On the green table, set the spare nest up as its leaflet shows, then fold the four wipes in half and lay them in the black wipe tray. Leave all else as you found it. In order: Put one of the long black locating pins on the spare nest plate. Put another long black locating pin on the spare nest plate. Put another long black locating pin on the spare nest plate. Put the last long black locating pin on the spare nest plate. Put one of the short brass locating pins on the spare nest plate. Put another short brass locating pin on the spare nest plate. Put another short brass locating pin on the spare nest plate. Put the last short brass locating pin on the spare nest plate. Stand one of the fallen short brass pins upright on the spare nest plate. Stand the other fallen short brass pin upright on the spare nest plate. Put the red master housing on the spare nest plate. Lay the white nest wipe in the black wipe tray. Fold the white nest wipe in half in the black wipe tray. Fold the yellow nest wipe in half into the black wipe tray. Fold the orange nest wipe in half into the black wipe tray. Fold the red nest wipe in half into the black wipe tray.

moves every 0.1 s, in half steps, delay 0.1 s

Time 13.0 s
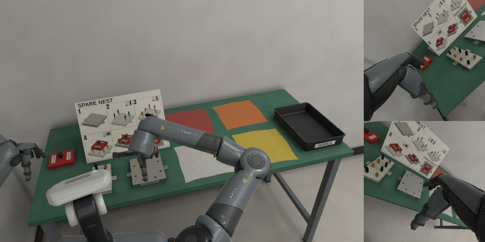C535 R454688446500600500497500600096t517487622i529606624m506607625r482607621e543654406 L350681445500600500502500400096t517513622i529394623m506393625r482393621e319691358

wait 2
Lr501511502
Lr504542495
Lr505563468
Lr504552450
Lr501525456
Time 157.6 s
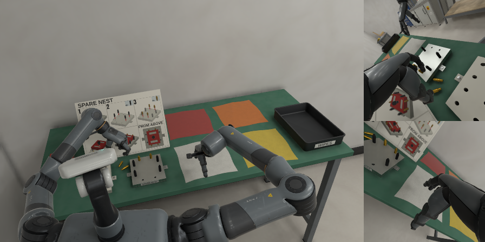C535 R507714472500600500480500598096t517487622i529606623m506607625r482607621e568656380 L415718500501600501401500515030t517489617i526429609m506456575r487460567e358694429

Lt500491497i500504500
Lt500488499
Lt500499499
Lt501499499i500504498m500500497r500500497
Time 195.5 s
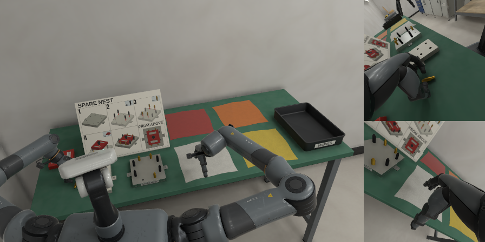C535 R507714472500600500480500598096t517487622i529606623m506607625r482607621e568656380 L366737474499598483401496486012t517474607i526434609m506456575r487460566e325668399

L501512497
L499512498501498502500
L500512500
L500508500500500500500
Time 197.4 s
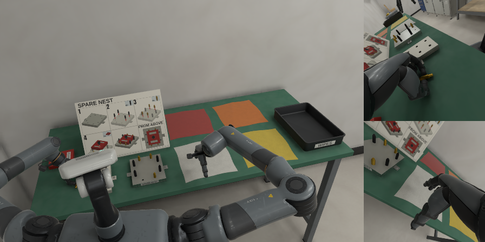C535 R507713472500600500480500598096t517487622i529606623m506607625r482607621e568656380 L367740474499598483401496484003t518468607i525441608m506456575r487460566e325669399

Lt500497501i500504501
Lt500501500i500500501
Lt500499499i500502499m500500499r500500499
Lt501498498i500503498m500500497r500500497
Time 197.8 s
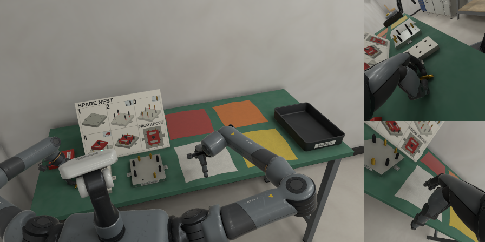C535 R507713472500600500480500598096t517487622i529606623m506607625r482607621e568656380 L367740474499598483401496483001t517467607i525442609m506456575r487460566e325669399

hold
Lt500497499m500500497r500500497
Lm500500497r500500497
Lm500500497
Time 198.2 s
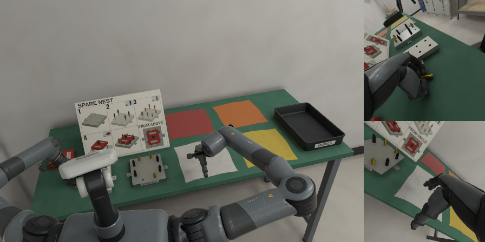C535 R507713472500600500480500598096t517487622i529606623m506607625r482607621e568656380 L367740474499598483401496484000t517466606i525442608m506456571r487460563e325669399

Lm500500497r500500497
L496506500m500500497
L496498500m500500497r500499498
L496492500
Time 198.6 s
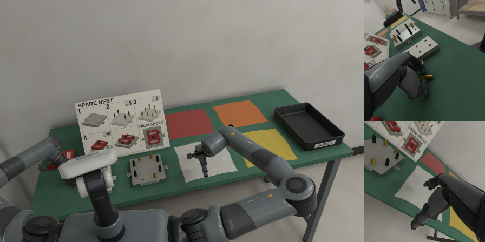C535 R507713472500600500480500598096t517487622i529606623m506607625r482607621e568656380 L367740474499598483401496484000t517466607i525442608m506456567r487460560e325669399

L498484501i500504499m500499498r500499499
L500480500r500499499
L502480499e502484499
L502482499t501496499e502484499
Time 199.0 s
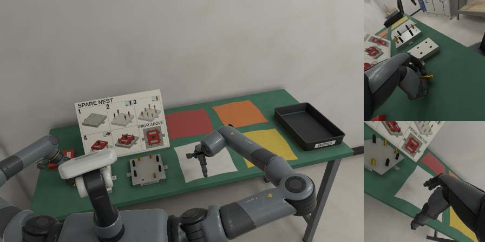C535 R507713472500600500480500598096t517487622i529606623m506607625r482607621e568656380 L366737474499598483401496483000t517466607i525443608m506455565r487458558e325668399

L500488500e499496498
hold
hold
hold
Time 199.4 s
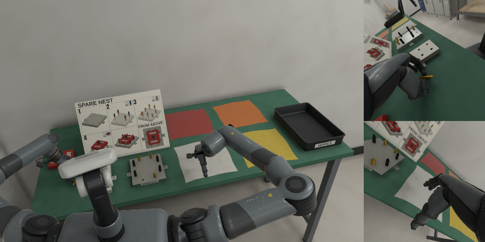C535 R507713472500600500480500598096t517487622i529606623m506607625r482607621e568656380 L366735474499598482401496484000t517466607i525443609m506455565r487458558e325666398

L502498499
L502494499
L504490500502500499500
L507486501504500500500
L509482501504498500500
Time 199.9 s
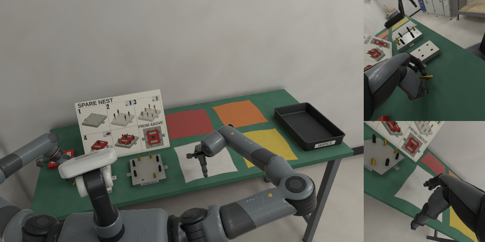C535 R507714472500600500480500598096t517487622i529606623m506607625r482607621e568656380 L367733474499599483401496484000t517466607i525443609m506455565r487458558e325666398

L511478500504498500500
L513474499506500500500
L513470501506500500500
L518464501506498500500
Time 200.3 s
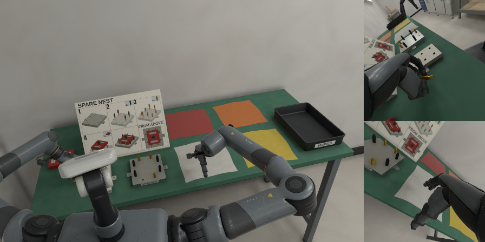C535 R507714472500600500480500598096t517487622i529606623m506607625r482607621e568656380 L369729474499599487402497483000t517466607i525443609m506455565r487458558e325664396

L520460502509498501500
L526462500511498500500
L532466499514498498500
L541474500517498499500
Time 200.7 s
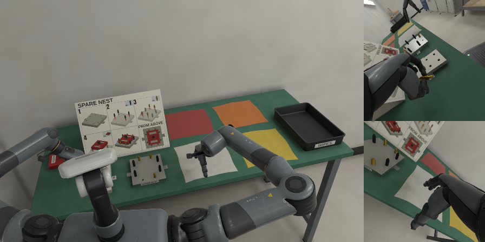C535 R507714472500600500480500598096t517487622i529606623m506607625r482607621e568656380 L374721475499600493402498481000t517466607i525443609m506455565r487458558e324661393

L550482501520498500500
L555488501520498500500
L557488502520496500500
L557488502522496500500e501488493
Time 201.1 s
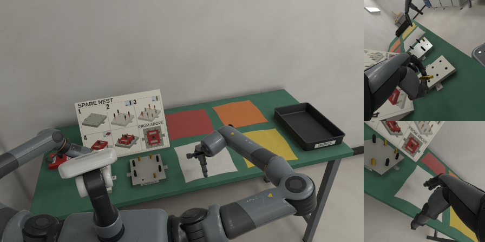C535 R507713472500600500480500598096t517487622i529606623m506607625r482607621e568656380 L384717475499600507402501479000t517466607i525444609m506455565r487458558e323660390

L556490500522498500500
L556490500520498500500
L555490501520496500500
L555490501522496500500
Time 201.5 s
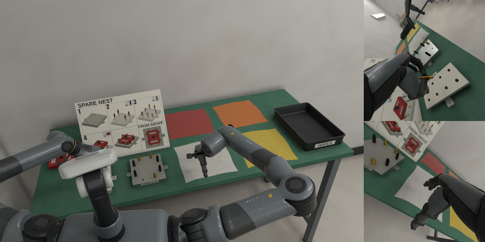C535 R507713472500600500480500598096t517487622i529606623m506607625r482607621e568656380 L397714476499597523403504477000t517465607i525443609m506455565r487458558e323658390

L555490501522496500500
L555492501522498500500
L555494503522498500500
L554498503521496498500
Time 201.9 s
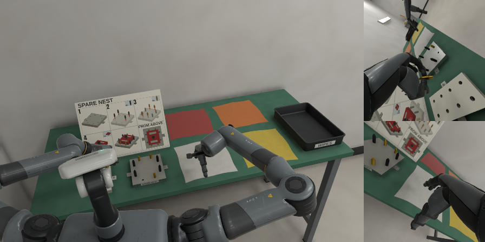C535 R507713472500600500480500598096t517487622i529606623m506607625r482607621e568656380 L409712477498593538403508476000t517465607i525443609m506455565r487458558e324659392

L552504504522496500500
L551506507522498500500
L551506507522498500500
L551506507522496500500e511538537
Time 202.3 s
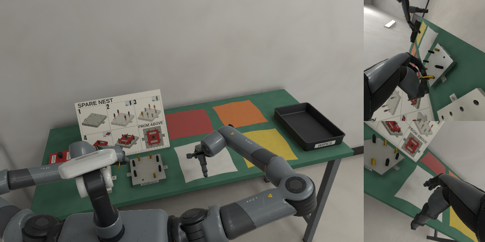C535 R507713472500600500480500598096t517487622i529606623m506607625r482607621e568656380 L422712478497585553404512475000t517465607i525443609m506455565r487458558e326666400

L548506506522496500500
L544506505520498500500
L539506505517498499500
L534510503513498499500
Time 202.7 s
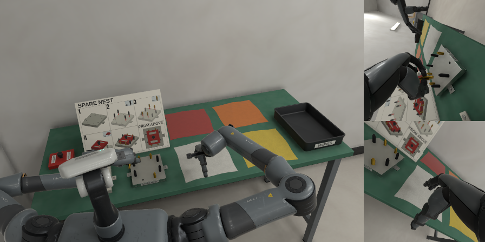C535 R507714472500600500480500598096t517487622i529606623m506607625r482607621e568656380 L431713479496577563405516475000t517465607i525443609m506455565r487458558e329673406

L531514502511500500500
L527514502509500501500
L523512499506498500500
L517510499504500500500
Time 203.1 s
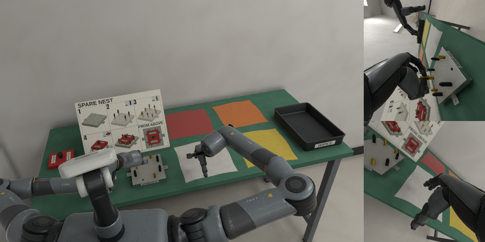C535 R507714472500600500480500598096t517487622i529606623m506607625r482607621e568656380 L438716480496572569405518475000t517465607i525443609m506455565r487458558e333681411

L513510501504500500500
L511506500
L506504500
hold
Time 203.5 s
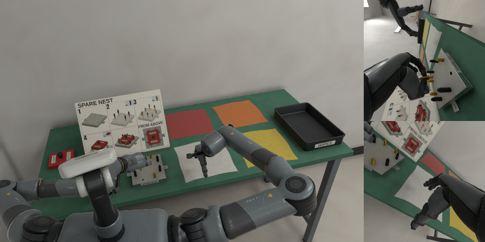C535 R507714472500600500480500598096t517487622i529606623m506607625r482607621e568656380 L442718480495570571405519475000t517465607i525443609m506455565r487458558e335685414

hold
hold
L499500498503500501500
L501500497504500500500
L500500496506498500500
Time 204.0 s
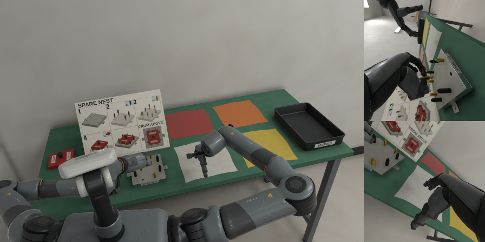C535 R507714472500600500480500598096t517487622i529606623m506607625r482607621e568656380 L442718480495569572405519475000t517465607i525443609m506455565r487458558e335685414

L500498496511498500500
L501498493515496500500
L501500491517496499500
L501500491520496500500
